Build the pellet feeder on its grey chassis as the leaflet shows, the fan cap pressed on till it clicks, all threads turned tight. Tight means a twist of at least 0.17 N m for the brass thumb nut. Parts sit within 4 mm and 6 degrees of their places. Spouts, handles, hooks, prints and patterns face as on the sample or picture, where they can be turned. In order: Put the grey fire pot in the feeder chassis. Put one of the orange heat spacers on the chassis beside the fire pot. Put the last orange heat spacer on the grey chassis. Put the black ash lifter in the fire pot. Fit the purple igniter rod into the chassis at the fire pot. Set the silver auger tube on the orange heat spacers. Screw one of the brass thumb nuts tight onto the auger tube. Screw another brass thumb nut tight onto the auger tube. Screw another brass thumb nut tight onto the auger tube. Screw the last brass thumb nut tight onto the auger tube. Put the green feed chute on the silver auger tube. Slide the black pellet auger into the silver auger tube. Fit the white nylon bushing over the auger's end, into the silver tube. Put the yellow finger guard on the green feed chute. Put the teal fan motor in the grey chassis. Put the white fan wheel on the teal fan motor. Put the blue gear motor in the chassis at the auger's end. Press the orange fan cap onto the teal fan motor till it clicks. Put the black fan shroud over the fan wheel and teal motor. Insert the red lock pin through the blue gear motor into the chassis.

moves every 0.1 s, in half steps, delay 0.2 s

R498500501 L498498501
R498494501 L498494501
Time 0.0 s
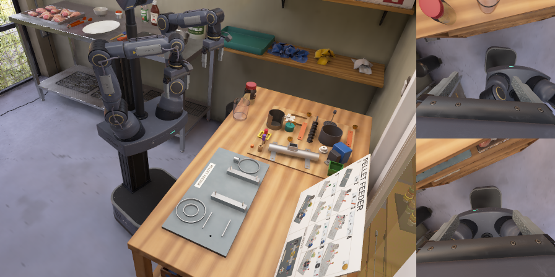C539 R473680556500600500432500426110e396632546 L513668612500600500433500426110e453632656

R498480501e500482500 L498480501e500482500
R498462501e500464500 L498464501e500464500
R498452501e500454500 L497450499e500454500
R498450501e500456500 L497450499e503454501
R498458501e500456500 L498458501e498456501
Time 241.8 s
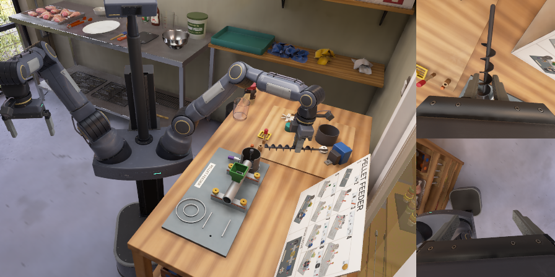C539 R357668452500600500401500486110e344629528 L594688471501600500498500400027e540639527

L499500494 B535480471
B546474463
B550471459
B551470458
B545473462
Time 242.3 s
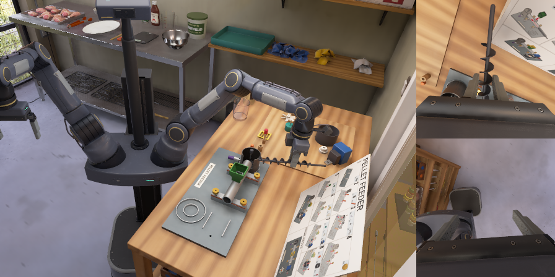C539 R346667446500600500400500493110e338628521 L584688446500600500490500400027e534639506

B536479470
B525486479
hold
hold
hold
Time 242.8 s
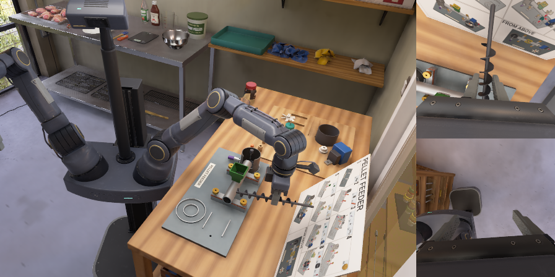C539 R325668434500600500400500505110e326629510 L561688406501600500478500402027e519639472

hold
hold
hold
hold
hold
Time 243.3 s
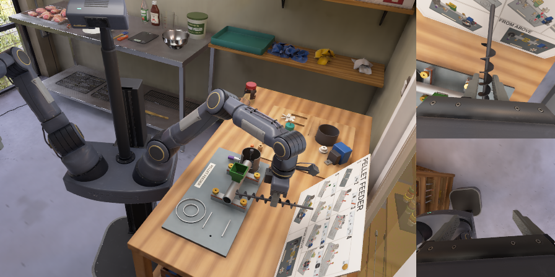C539 R326667434500600500400500506110e326629510 L562688406500600500478500402027e519640471

L484502500500516500500
L468506495500532500500
L450510493500550500500
L441512492500562500500
L435514491500568500500
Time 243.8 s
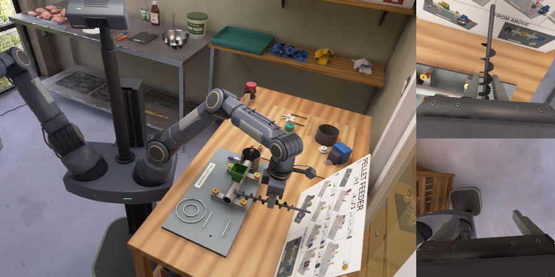C539 R325667434500600500400500506110e326629510 L559689405500600500468500405027e518639471

L432514490500570500500
L431516488500570500500e491492512
L434514489501568502500
L435516491501570502500
L434514489500570500500
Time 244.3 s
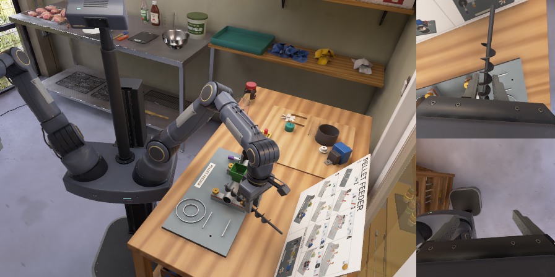C539 R325667434500600500400500506110e326629510 L542693402501600500420501439027e514635475

L432516490498570501500
L434514489500568500500
L434516489500570500500e505504497
L437518490500566500500e510508494
L442536491501560502500
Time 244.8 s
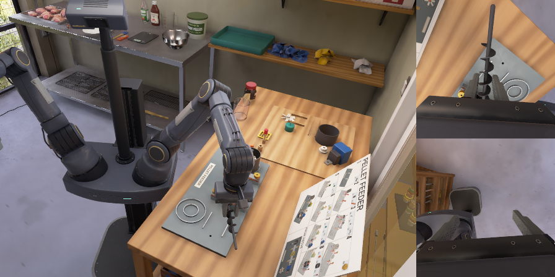C539 R325667434500600500400500506110e326629510 L526698398501600500400501498027e512633475

L455552493501548502500
L471560498499528503500
L491550500498510501500
L499530503
hold
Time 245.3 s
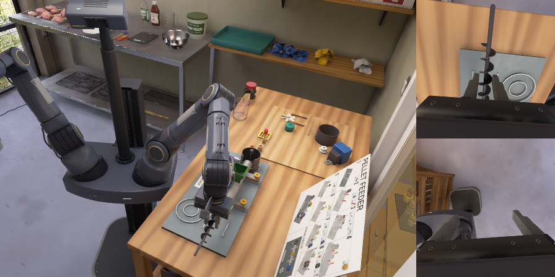C539 R325667434500600500400500506110e326629510 L513708396500600500410500543027e516636473

hold
hold
L504498511
L509498520
L514498529
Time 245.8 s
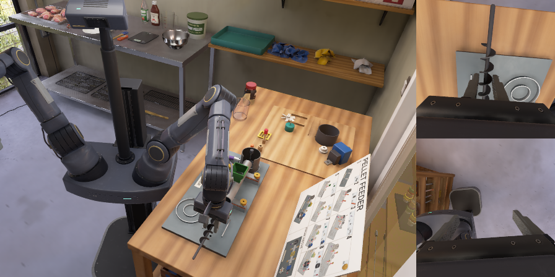C539 R325667434500600500400500506110e326629510 L513712396500600500410500544027e517637472

L513498532502498499500
L514498533
L514498533
L517496534
L517498539e469478527
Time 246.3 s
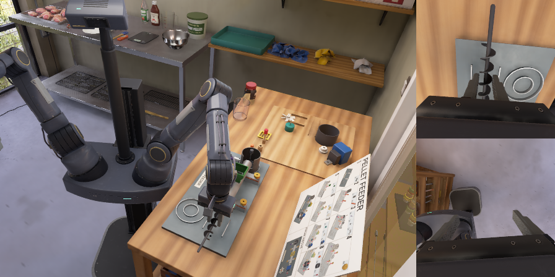C539 R325667434500600500400500506110e326629510 L516712403500600500410500543027e513634477

L522498547e457472529
L524498555e439466525
L525498557e427462513
L526498554
L521498546
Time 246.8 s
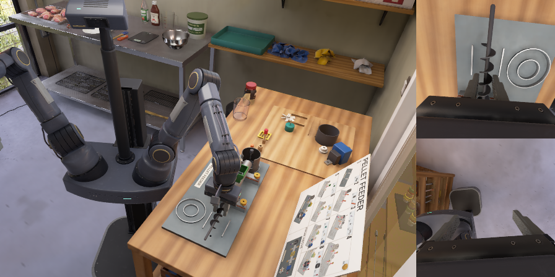C539 R325667434500600500400500506110e326629510 L522712414500600500410500543027e502627484

L517500534
L509500520
hold
hold
hold
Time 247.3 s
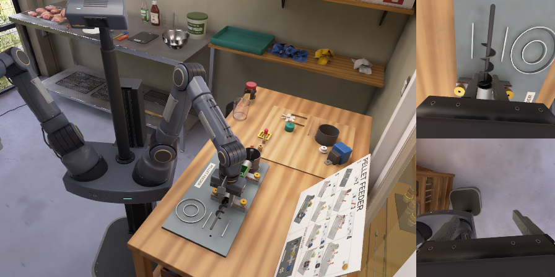C539 R325667434500600500400500506110e326629510 L526712423500600500410500543027e490622484

L500500500498500501511
hold
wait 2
L499498503
hold
L494498490
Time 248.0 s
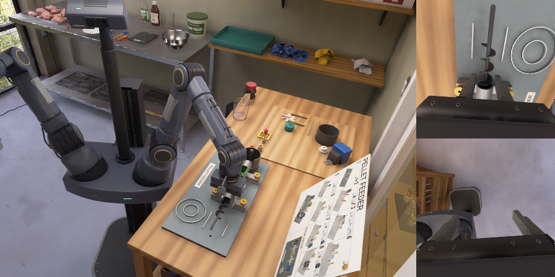C539 R325667434500600500400500506110e326629510 L526713422500600500410500543038e490622484

L483500466
L472500442e584534506
L463500427e609552494
L465500426e599556476
L466502432e574548461
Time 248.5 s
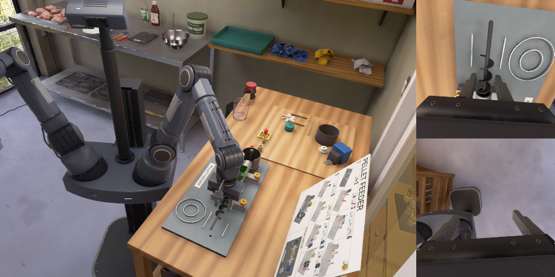C539 R325667434500600500400500506110e326629510 L523713416500600500410500543038e498625484

L471504445499500498487e549538456
L474506453
L482506469
L492502486500500500500
hold
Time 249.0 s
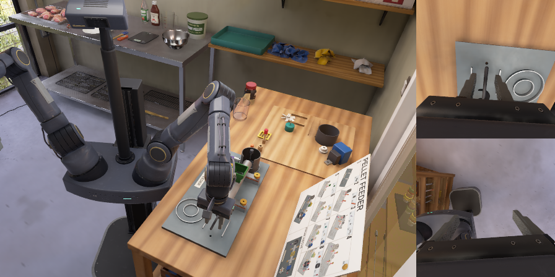C539 R325667434500600500400500506110e326629510 L515714400500600500410500543035e516636476

hold
hold
hold
hold
L499500503500500500476
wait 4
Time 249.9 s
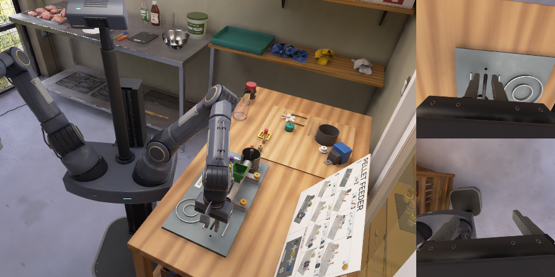C539 R325667434500600500400500506110e326629510 L514714398500600500410500543025e518638474

hold
hold
hold
L505498513
L513498532
L523498549
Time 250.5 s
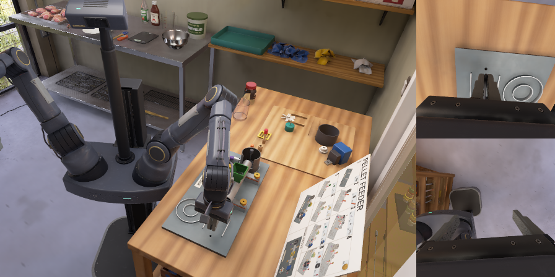C539 R325667434500600500400500506110e326629510 L514714398500600500410500543007e518638474

L527498556
L528498558
L526498559
L525498557
L523498554
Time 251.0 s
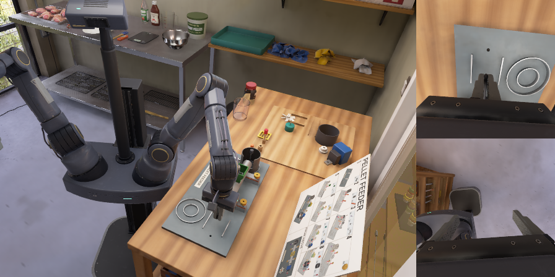C539 R325667434500600500400500506110e326629510 L520714410500600500410500543007e509631482

L520498544
L516498532
L510498522
hold
hold
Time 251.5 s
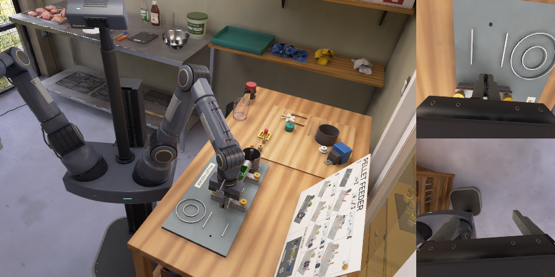C539 R325667434500600500400500506110e326629510 L525714420500600500410500543007e494623484

hold
L501498502500500500513
hold
hold
hold
hold
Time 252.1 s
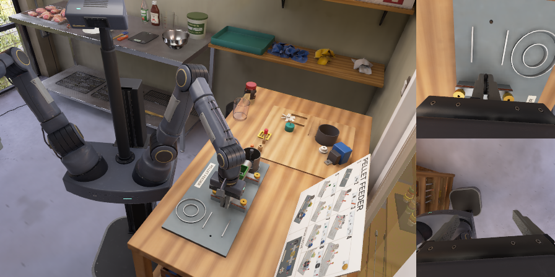C539 R325667434500600500400500506110e326629510 L525714421500600500410500543012e492622484

hold
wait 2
L499478503
L499456503e452486488
L505442497498506497500e447486486
L517444493498514492536e465492490
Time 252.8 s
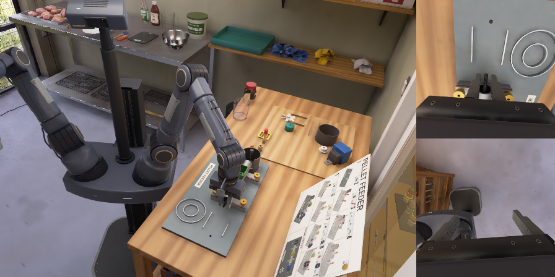C539 R325667434500600500400500506110e326629510 L525713421500600500410500543020e491622484

L542454481497530483500
L566468470495544475500
L578478463495552471500
L576478464498552467500
L561480470500540472500
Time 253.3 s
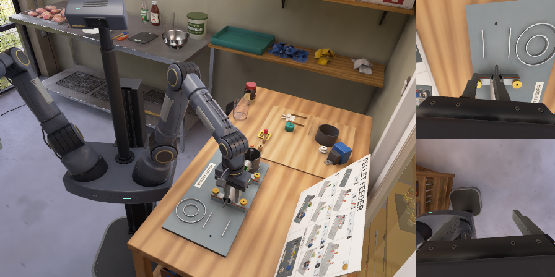C539 R325667434500600500400500506110e326629510 L533701417511599497420510559038e486621483

L541486479500528479500
L523492492
L508496498500506496500
hold
hold
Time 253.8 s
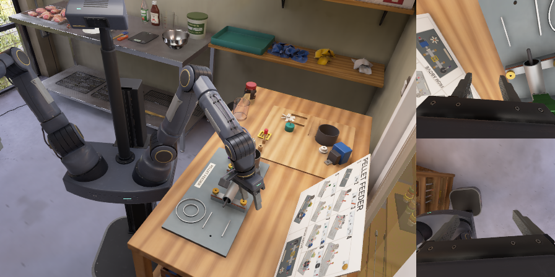C539 R325667434500600500400500506110e326629510 L546697411528595490446524581056e495624484

B499501501
B492504509
B478510524
B463517541
B453522551
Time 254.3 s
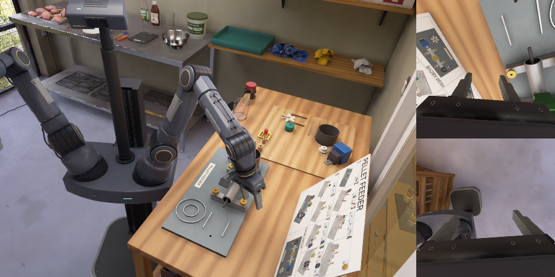C539 R326668434500600500400500505110e327629510 L547697412529595490446524580056e496624486

B452522551
B458519545
B470514533
B486507517
B491506512
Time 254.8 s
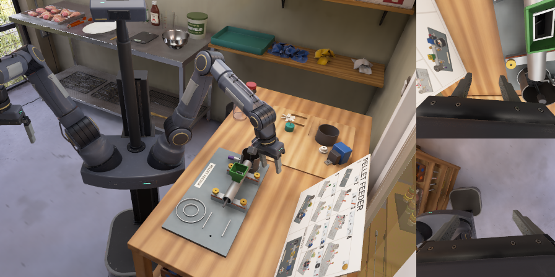C539 R349667443500600500401500489110e337629517 L571697457530595495433524571056e508624520

B483513523
B469524539
B459531550
B458531550
B463527545
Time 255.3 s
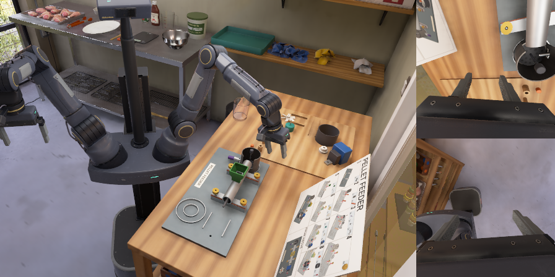C539 R361668445500600501402501480110e343629520 L581697478530595498428524565056e513624538

B474519532
B489509515
hold
hold
hold
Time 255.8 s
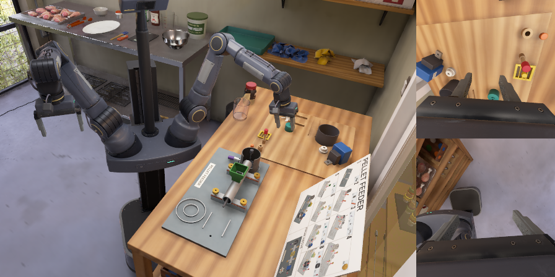C539 R382667458500600500405500468110e354629527 L596697519530595501420525554056e520624567

hold
hold
hold
hold
L521504500505512493500
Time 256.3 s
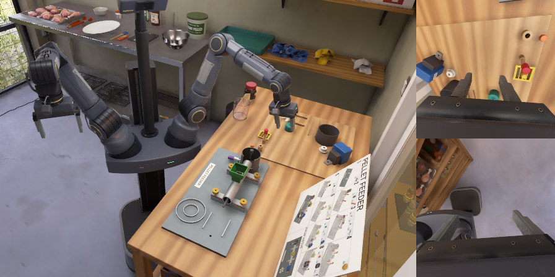C539 R382667456500600500405500468110e354629526 L596697518530595502420524554056e520624567

L545510498511526482500
L570518495518540474500
L586520493524550468500
L596522492529554465500
L595520493532552466500
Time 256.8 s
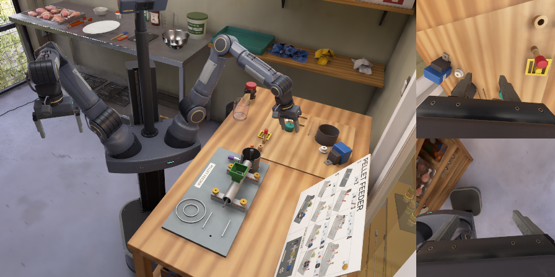C539 R382667456500600500405500468110e354629526 L604699517540592503432528568056e527627570

L596520492535550464500e562544504
L593522494538546465500e560546501
L587534495539540467500
L578548495536536470500
L548554496523524480500
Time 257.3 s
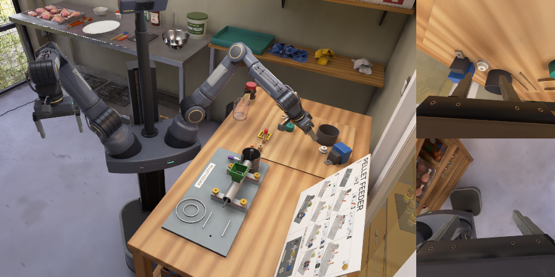C539 R382667456500600500405500468110e354629526 L628705515566575503477516596056e543638572

L521548500510510490500
L504528503504502495500
hold
hold
hold
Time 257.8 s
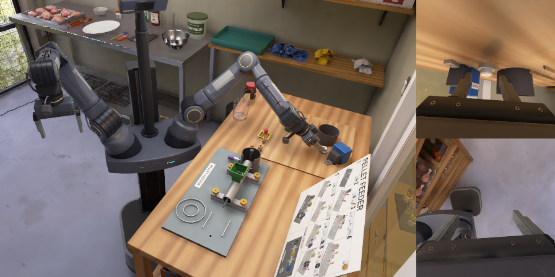C539 R382667456500600500405500468110e354629526 L639716513577564503496500600056e553647570

hold
L506506503
L515514503
L520520503
L520520503e520524503
L520516503
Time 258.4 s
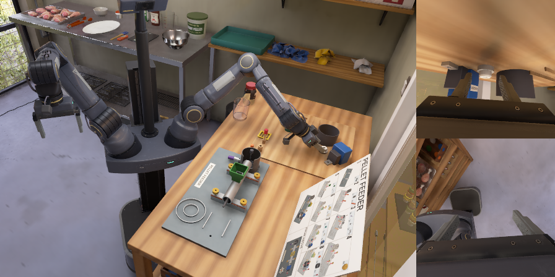C539 R382667456500600500405500468110e354629526 L641718514577564504495500600056e554648569

L518514504
L510508501
hold
hold
hold
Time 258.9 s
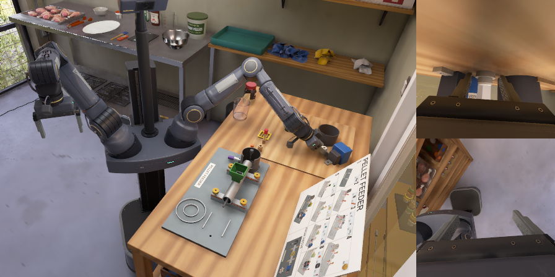C539 R382667456500600500405500468110e354629526 L646722514577564504495500600056e558653569

hold
L498498501500500500460
L498498501500500500460
L498498501500500500460
L499498503500500500460
L499498503500500500490
L498498501500500500490
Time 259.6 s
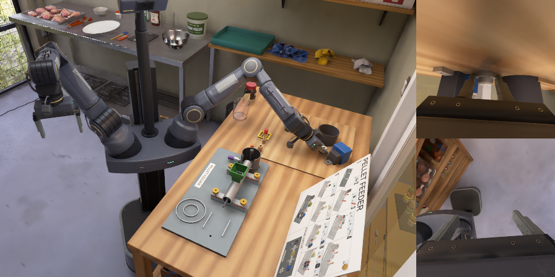C539 R382667456500600500405500468110e354629526 L646722514577564504495499600039e558653569

L497498502498500501490
hold
hold
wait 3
L498476501
L498450501
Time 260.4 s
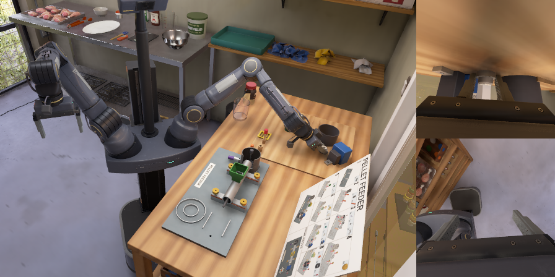C539 R382667456500600500405500468110e354629526 L646722514576565503495500600039e558653570

L497418499
L489404497498500501500e469466506
L460410486489498509500
L429432476479492519500
L404456464473490525500
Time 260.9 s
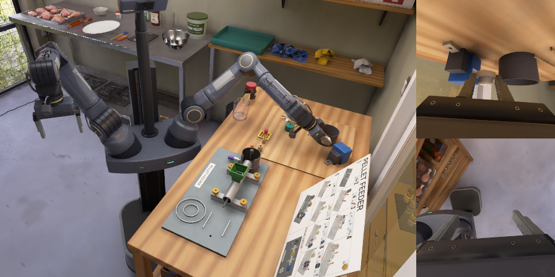C539 R382667456500600500405500468110e354629526 L644706513576565503495501600039e553647570

L389476457468488529500e454460508
L381490455468486532500e455464509
L384492457468486532500e457468506
L381490455467484535500
L381490455468484536500
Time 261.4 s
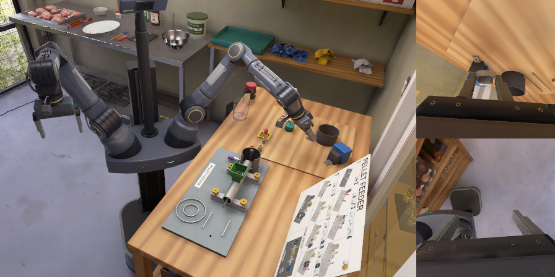C539 R382667456500600500405500468110e354629526 L619698503559580491483524595039e541636572

L382490454472484536500
L386488456474484535500
L396488462475486533500
L404492464478486531500
L410492466482486529500
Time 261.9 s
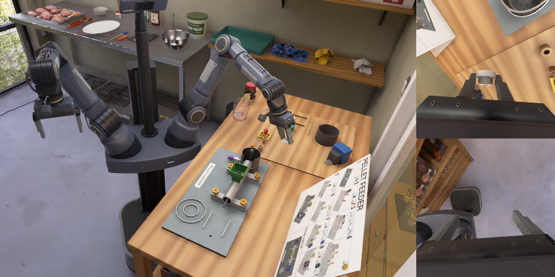C539 R382667456500600500405500468110e354629526 L589695491536590475460539583039e527627570

L400488460479486532500
L390486459478484538500e440488483
L384490457479482540500e452492492
L379494456480482541500e461494499
L381498456481484543500e472496507
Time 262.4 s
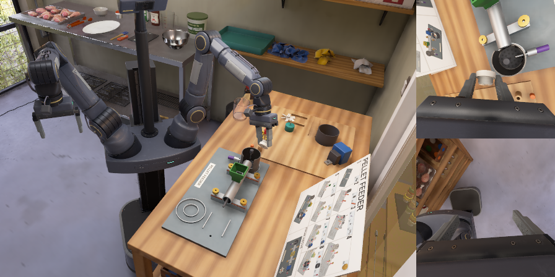C539 R382667456500600500405500468110e354629526 L564693481514591462438538569039e506619559

L384504457481484543500e482500508
L387514458482484542500e494500510
L387528458486486540500e513502511
L402550464489488538500e547506510
L419566470491490533500e576512508
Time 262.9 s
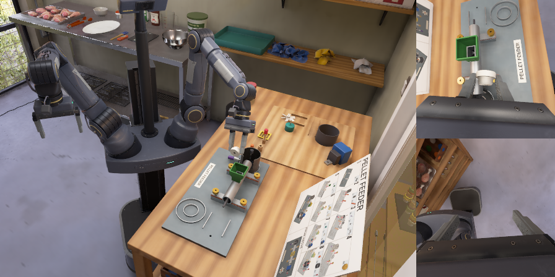C539 R382667456500600500405500468110e354629526 L534694469489584447418522552039e498618560

L445558480492492523500e568512499
L460546486493496516500e534506483
L466540489495496512500e497498463
L469542490497496511500e481496449
L469542490497498511500e478496444
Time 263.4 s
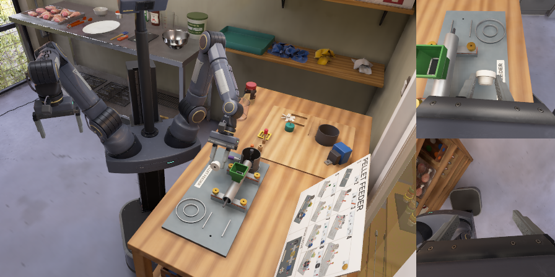C539 R382667456500600500405500468110e354629526 L517708463475576440411506546039e510620560

L472540491498498513500e478500444
L481524495498498508500e486500462
L493506499497498504500
L499498503
hold
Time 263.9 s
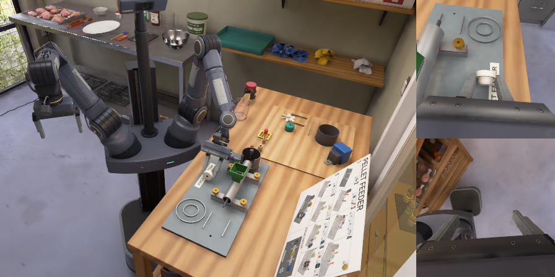C539 R382667456500600500405500468110e354629526 L511717460470573438410500543039e505619547

R504500500500500500460 L501500502
R522506490497498499460 L502508503502500499500
R544514476495496496460 L505516504503500498500e483502478
R563522465493494495500 L504518503503500498500e480502472
R567524460492494493500 L501514502e485502477
